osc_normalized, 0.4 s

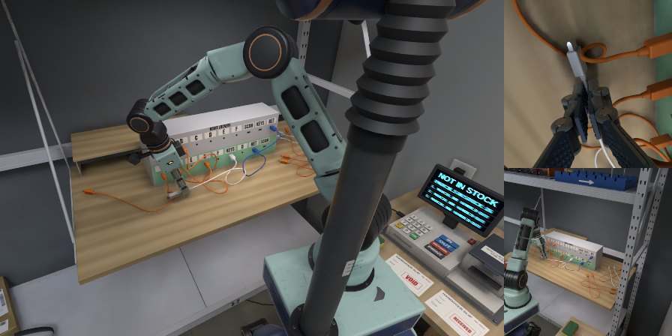R 440 306 34, 13 -27 -95, 98 19 8, 3. Camera -280 349 583, 78 -29 -56, -33 -94 4

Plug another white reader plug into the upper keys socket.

[-0.320, -0.225, 0.049, 0.003, -0.005, 0.002, 1.00]
